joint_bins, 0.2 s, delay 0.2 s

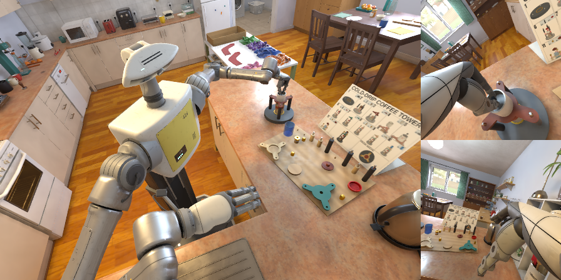R joints 11 71 10 138 -88 45 -157, 410 -167 417, 18 61 -77, 74 43 52, 104, tips 9 -10 133, 25 112 135, 7 113 135, -11 113 131. L joints -35 68 30 113 41 -71 62, 356 754 198, 2 1 -100, -56 -83 -2, 2, tips 16 -36 134, 17 -59 136, 7 -48 70, -11 -46 62. Torso joints 882. Base. Camera 529 -396 927, -40 58 -71, 88 45 -13

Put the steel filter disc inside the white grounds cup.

128 128 128 128 128 128 128 255 128 128 128 128 128 128 128 128 128 128 128 128 128 127 127 128 127 129 128 0 128 128 128 128 128 128 128 128 128 128 128 128 128 128 128 128
